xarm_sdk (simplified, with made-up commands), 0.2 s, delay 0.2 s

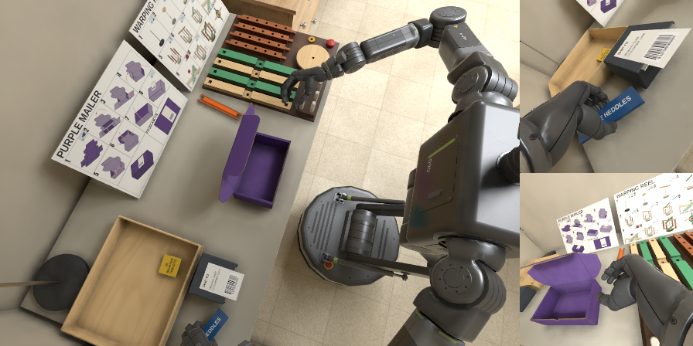R 459 -208 170, 20 82 -54, 97 -23 1, 26, tips 15 27 124, 21 67 125, 4 68 125, -13 68 121, -28 70 109. L 495 534 48, 0 0 -100, -91 42 0, 35, tips 16 -22 124, 21 -72 125, 4 -71 125, -13 -70 122, -28 -68 110. Base. Camera 400 316 999, 9 -30 -95, -95 -30 0
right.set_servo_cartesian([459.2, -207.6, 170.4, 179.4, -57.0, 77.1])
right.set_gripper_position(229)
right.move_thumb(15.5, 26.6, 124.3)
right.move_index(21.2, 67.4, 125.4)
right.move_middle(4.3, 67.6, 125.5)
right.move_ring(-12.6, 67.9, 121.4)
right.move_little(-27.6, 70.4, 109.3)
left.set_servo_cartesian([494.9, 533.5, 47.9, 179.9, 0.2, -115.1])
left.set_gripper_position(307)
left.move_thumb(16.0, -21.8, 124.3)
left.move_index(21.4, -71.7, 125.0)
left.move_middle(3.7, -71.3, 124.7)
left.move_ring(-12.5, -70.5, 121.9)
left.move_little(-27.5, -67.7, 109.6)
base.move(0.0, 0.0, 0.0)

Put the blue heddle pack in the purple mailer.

right.set_servo_cartesian([458.8, -208.0, 170.6, 179.3, -57.1, 77.2])
right.set_gripper_position(230)
right.move_thumb(15.4, 26.7, 124.3)
right.move_index(21.2, 67.4, 125.5)
right.move_middle(4.2, 67.5, 125.5)
right.move_ring(-12.6, 67.8, 121.4)
right.move_little(-27.6, 70.2, 109.3)
left.set_servo_cartesian([493.3, 500.3, 127.8, 180.0, 0.3, -114.1])
left.set_gripper_position(174)
left.move_thumb(16.5, -42.2, 118.6)
left.move_index(21.1, -59.8, 122.4)
left.move_middle(3.9, -64.8, 122.9)
left.move_ring(-12.3, -67.0, 121.1)
left.move_little(-27.6, -67.5, 109.5)
